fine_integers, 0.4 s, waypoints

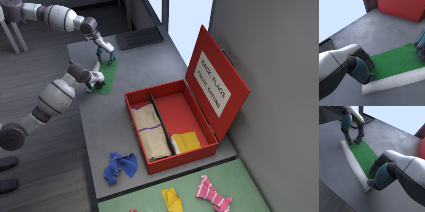R 848 -76 27, -23 24 -94, 96 22 -18, 20, tips 21 38 153, 30 78 154, 6 78 154. L 958 107 27, -26 -14 -96, -93 32 20, 20, tips 21 -38 153, 30 -78 155, 6 -78 154. Base. Camera 844 -1278 1254, 21 59 -78, 94 -33 0
84839,-7598,2710,-17770,-21651,-587,1955,2147,3818,15284,2971,7848,15429,648,7778,15403,95754,10690,2746,16737,-22978,-520,1992,2124,-3763,15310,2985,-7806,15460,597,-7785,15426,0,0,0

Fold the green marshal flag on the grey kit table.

79683,-5146,2525,-17288,-21944,-472,2067,2157,3807,15287,2969,7855,15427,482,8079,15601,96939,8353,2716,15638,-23763,-664,2070,2139,-3746,15312,2982,-7864,15462,598,-7872,15438,11,2,0
